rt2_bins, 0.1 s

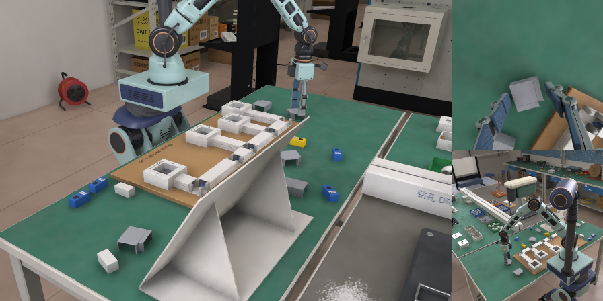R 420 313 42, 0 -1 -100, 67 -74 0, 72. Base. Camera 976 -1149 613, -46 77 -45, 85 52 2

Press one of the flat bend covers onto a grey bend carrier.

0 128 128 128 128 128 128 172 128 128 128
